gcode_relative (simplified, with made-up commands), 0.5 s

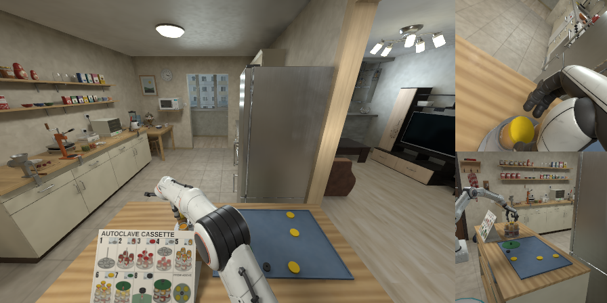R 723 425 171, 0 0 -100, 99 -11 0, 56, tips 21 28 177, 34 106 178, 9 105 178, -14 57 92, -30 55 83. Base. Camera 35 158 819, 93 0 -37, 0 -100 0

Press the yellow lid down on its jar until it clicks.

G91 G1 X1.6 Y0.4 Z-0.8 A0.0 B0.0 C0.0 S17.6
M100 (thumb) -0.2 20.6 0.0
M100 (index) -0.9 -19.2 0.1
M100 (middle) 0.0 -20.8 0.2
M100 (little) -0.7 -0.1 1.5
